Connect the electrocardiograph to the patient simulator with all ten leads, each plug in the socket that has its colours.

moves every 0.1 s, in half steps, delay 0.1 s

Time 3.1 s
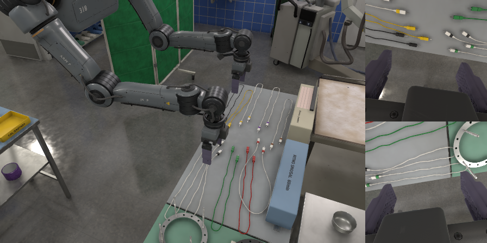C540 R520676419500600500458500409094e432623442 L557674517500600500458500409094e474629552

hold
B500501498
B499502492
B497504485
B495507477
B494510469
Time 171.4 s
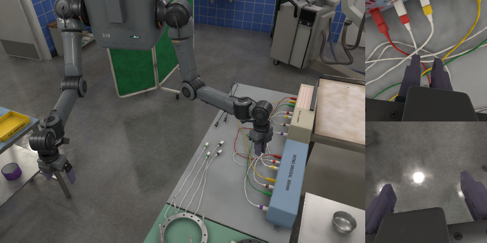C540 R370725432500600500402500519094e371672523 L578729469507599488414500450018e505685533

L494500568501536501500
L494500568500536500500
L492500569500536500500
L492500569500536500500
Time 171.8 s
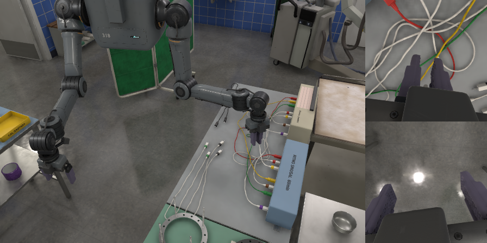C540 R370725432500600500402500519094e371672523 L576729485503599487403500476018e496686536

L494500568500536500500
L494502568500536500500
L492502569501536499500
L492500569501538499500
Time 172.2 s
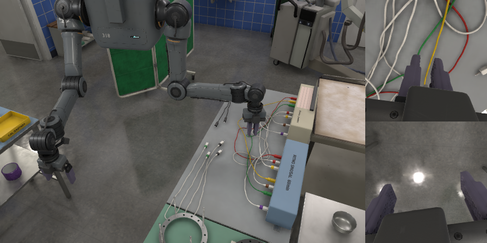C540 R370725432500600500402500519094e371672523 L575729498500599486400500500018e491686535

L492500569501538501500
L492500566500536500500
L494500565500534500500
L494500557501530501500
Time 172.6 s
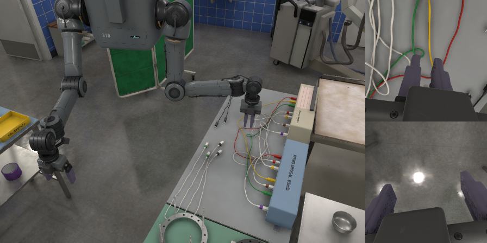C540 R370725432500600500402500519094e371672523 L573729515496599486405500531018e486685531

L495500541500522500500e500500503
L497500523500512500500e497500506
L499500510
hold
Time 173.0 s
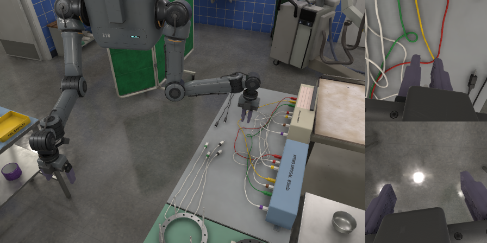C540 R370725432500600500402500519094e371672523 L572729521494599487409500541018e486685531

hold
hold
B499496500
B496485500
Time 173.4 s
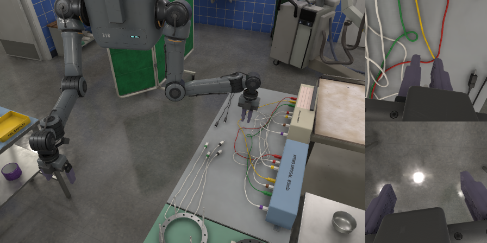C540 R370725432500600500402500519094e371672523 L572729521494599487409500541018e486685532

B493470500
B490456499
B487448499
B487447500
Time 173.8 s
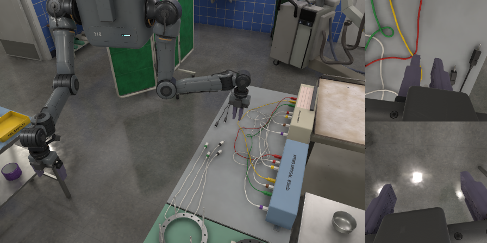C540 R353725440500600500402500520094e355672530 L556729528494599487409499541018e470685539

B488450500
B490459500
B493472500
B497487500
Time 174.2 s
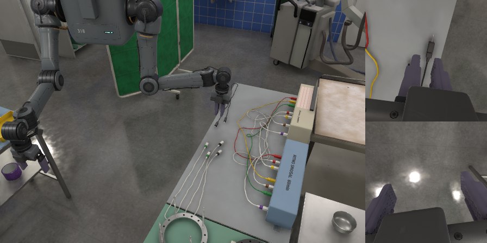C540 R335725448500600500402500520094e337672538 L538729537494599487409499541018e452685547

hold
hold
L501500499500502500500
hold
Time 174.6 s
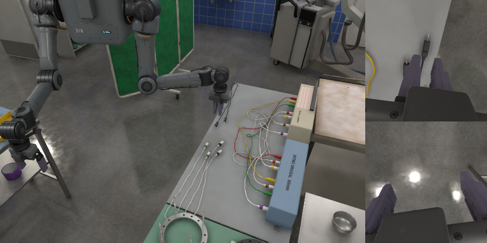C540 R336725448500600500402500519094e337672539 L538729536494599487409500541018e452685547

hold
hold
L501518501
L501540501
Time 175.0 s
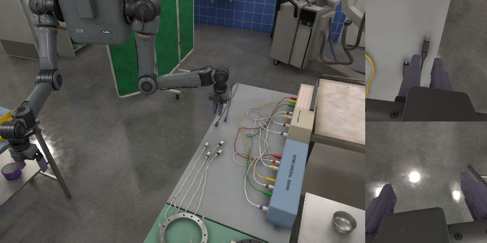C540 R335725448500600500402500520094e337672539 L538731536494599487409500542018e452685547

L503558503
L504566501
L503556500
L500538497
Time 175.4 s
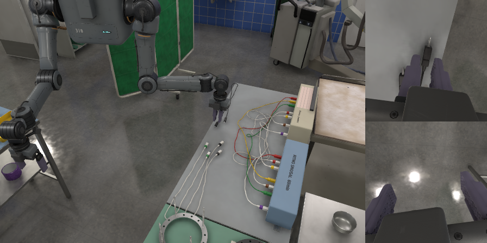C540 R335725448500600500402500520094e337672539 L539742537493599487409499542018e452685549

L497518497
L499504499
hold
L501500501500500500482
hold
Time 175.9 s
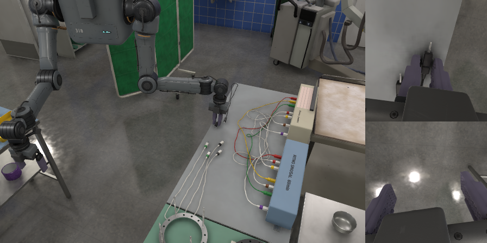C540 R335725448500600500402500520094e337672539 L539746536494599487409500542018e452686550

L500500500
hold
hold
hold
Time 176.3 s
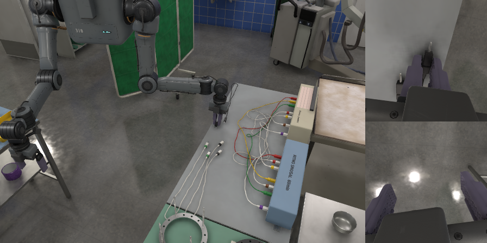C540 R335725448500600500402500520094e337672539 L539746537494599487409500542011e452686550

hold
hold
L500484500500496500500
L500468500500490500500
L500454500500484500500
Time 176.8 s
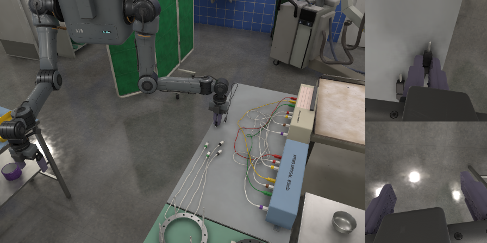C540 R335725448500600500402500520094e337672539 L539744537494599487409500541011e452686550

L499448499500482500500
L500454500500484500500
L500468500500490500500
L500486500
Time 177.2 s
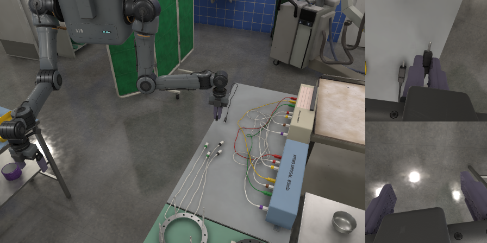C540 R335725448500600500402500520094e337672539 L539733537496599486404500528011e451685549

hold
L500500500
hold
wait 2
B501504500
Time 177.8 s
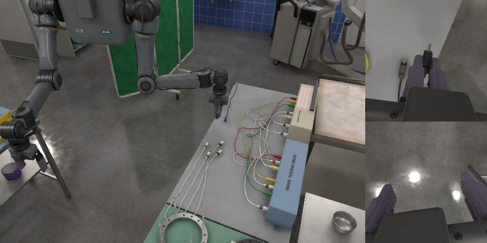C540 R335725448500600500402500520094e337672539 L539732536496599486404500528011e451685549

B504515500
B507530500
B510543501
B512551501
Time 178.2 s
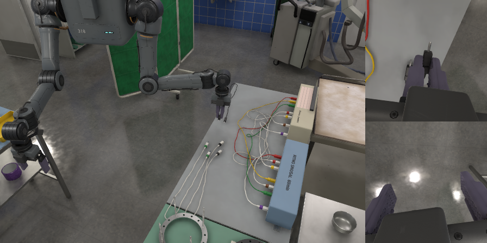C540 R343725444500600500402500520094e348672534 L546733533496599486404500528011e461685544

B513553500
B512549500
B510540500
B507528500
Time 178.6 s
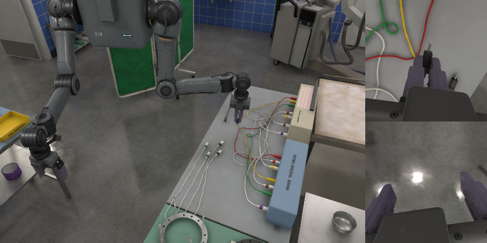C540 R365725434500600500402500519094e368672524 L568732523496599486404500527011e482685534

B503513500
hold
hold
hold
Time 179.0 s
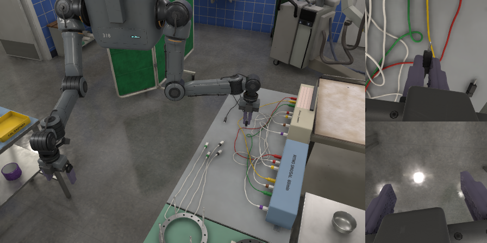C540 R369725432500600500402500519094e371672523 L573732521496599487404500527011e485685533

hold
hold
hold
hold
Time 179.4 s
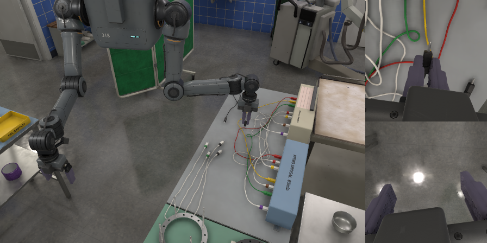C540 R369725432500600500402500519094e371672523 L572732521496599486404500527011e484685533

L500500500
hold
L500500500
L504500493500492500500
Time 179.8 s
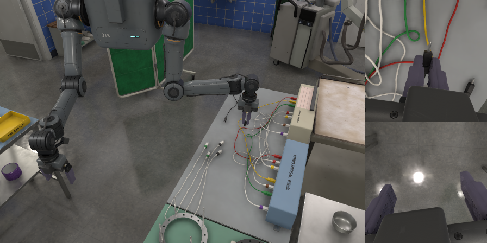C540 R369725432500600500402500519094e371672523 L572732521496599486404500527011e484685533

L509500483500484500500
L513498473500476500500
L519498468500468500500
L520498463500466500500
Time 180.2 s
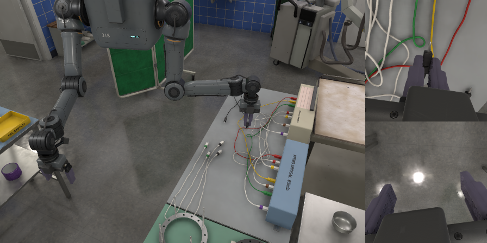C540 R369725432500600500402500519094e371672523 L575732516498599486400500510011e486686535

L519498465500466500500
L519498465499464499500
L519498465499464499500
L519498465500466500500
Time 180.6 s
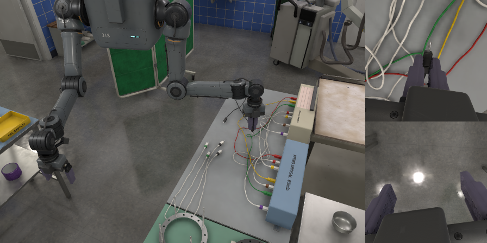C540 R369725432500600500402500519094e371672523 L579732509502599486401500486011e489686536

L519500465500466500500
L519498465500466500500
L519498465500466500500
L520498463500464500500
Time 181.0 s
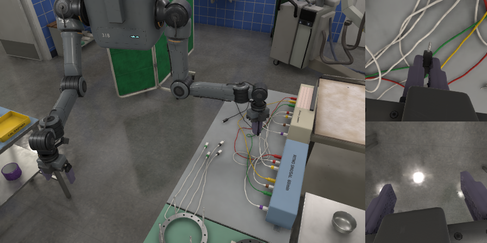C540 R369725432500600500402500519094e371672523 L583732500506599488409500458011e496686538

L519498465500464500500
L519498465499466499500
L519498465499466499500
L519498465500466500500
